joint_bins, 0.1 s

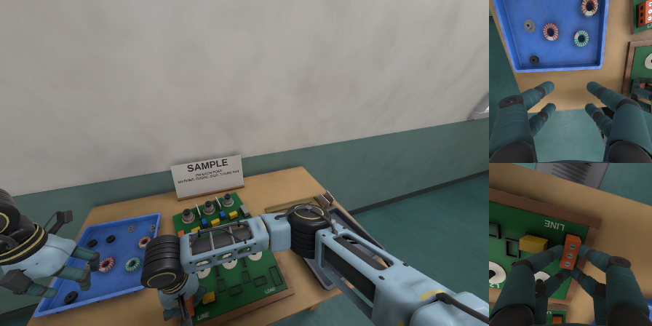R joints 66 -2 -89 97 67 -94 -13, 307 109 39, 0 0 -100, -36 93 0, 14, tips 18 -15 130, 19 16 130, -19 5 131, -19 -5 131. L joints 133 88 -125 132 -84 95 -47, 347 324 175, 0 0 -100, 0 -100 0, 44, tips 19 30 131, 19 -30 131, -19 -30 131, -19 31 131. Torso joints 650. Base. Camera 139 -14 587, 80 -15 -58, -19 -98 0

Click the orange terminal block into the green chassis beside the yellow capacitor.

128 128 128 128 128 128 128 0 129 131 126 128 124 125 128 124 124 128 131 124 128 128 128 128 128 128 128 102 128 128 128 128 128 128 128 128 128 128 128 128 128 128 128 128
